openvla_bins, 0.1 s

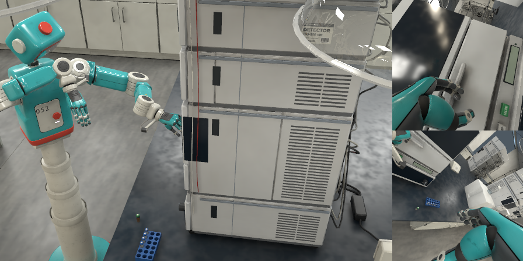R -359 -43 1382, 1 81 58, 59 47 -66, 63, tips 10 -8 81, 14 69 82, 3 70 83, -8 70 80, -19 69 68. L -50 12 1491, 59 71 39, -65 13 75, 22, tips 10 -14 82, 15 -47 82, 4 -45 82, -6 -27 43, -14 -25 39. Camera 1147, -1 -82 -58

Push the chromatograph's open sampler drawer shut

129 128 128 128 128 128 255 128 128 128 128 128 128 128 128 128 128 128 128 128 128 128 121 128 129 128 128 128 105 128 128 128 128 128 128 128 127 128 128 128 128 128 128 128
